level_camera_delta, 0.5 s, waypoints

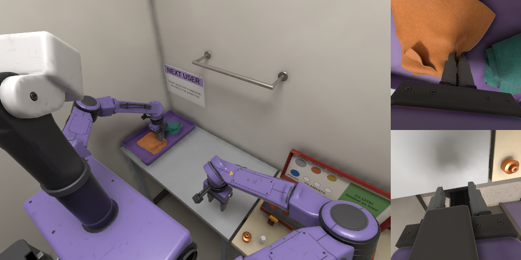R 34 737 381, 0 100 0, 74 0 -67, 47. L -256 816 828, -3 100 -4, 59 5 81, 8. Base. Camera 1638, -5 68 73, 100 7 0

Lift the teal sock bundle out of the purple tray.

R500500500 L490367465496506503499 B500500500
